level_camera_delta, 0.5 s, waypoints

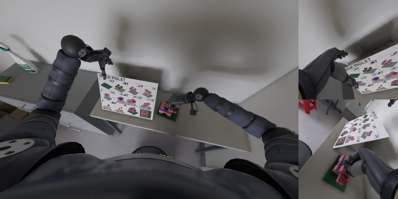R 157 615 306, -2 100 0, -95 -1 33, 0, tips 16 50 118, 26 51 126, 5 40 121, -10 43 56, -22 42 50. L -237 397 440, 0 100 0, -9 0 -100, 96, tips 15 12 123, 21 -106 124, 4 -106 125, -13 -107 122, -28 -104 102. Base. Camera 1508, 0 85 52, 100 0 0

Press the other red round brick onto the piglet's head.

R498501498500500499501t496492502i499500500m499509505r500499504l501499504 L500500500 B500500500
